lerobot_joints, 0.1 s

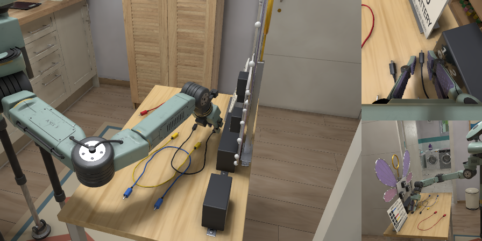R joints 15 76 -83 95 -100 60 -6, 695 437 39, 7 61 -79, 99 -11 0, 26. Torso joints 618. Base. Camera 1003 -451 675, -37 74 -55, 89 45 1
{"j1.pos": 14.8, "j2.pos": 76.1, "j3.pos": -83.3, "j4.pos": 95.1, "j5.pos": -99.9, "j6.pos": 60.3, "j7.pos": -5.7, "grip.pos": 22, "t1.pos": 617.5, "forward.pos": 0.0, "left.pos": 0.0, "turn_left.pos": 0.0}

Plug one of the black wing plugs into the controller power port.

{"j1.pos": 14.5, "j2.pos": 75.8, "j3.pos": -83.6, "j4.pos": 94.6, "j5.pos": -100.2, "j6.pos": 59.9, "j7.pos": -5.8, "grip.pos": 22, "t1.pos": 617.5, "forward.pos": -0.1, "left.pos": 0.0, "turn_left.pos": 0.0}
